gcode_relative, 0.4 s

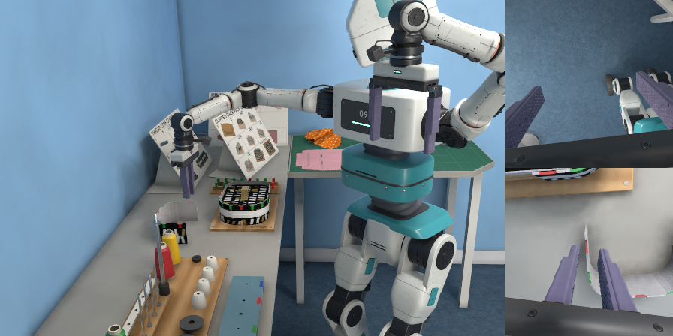R 489 -501 111, 0 0 -100, 83 56 0, 26. L 430 330 463, 0 0 -100, 0 -100 0, 128. Base. Camera 1321 965 790, -57 -75 -34, -78 62 -4

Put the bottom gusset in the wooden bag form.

T1 G91 G1 X8.2 Y-12.9 Z-3.0 A-0.4 B0.1 C10.9 S25.8
